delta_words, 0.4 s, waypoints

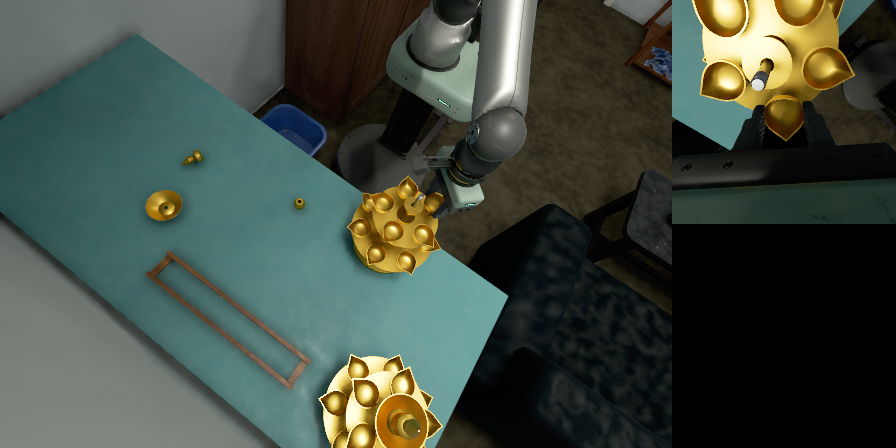R 292 600 314, 1 100 0, -19 0 98, 40. Camera 808, 13 91 39, 99 -15 0

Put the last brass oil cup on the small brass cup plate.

R down 3 near 6 ccw 2 close 10
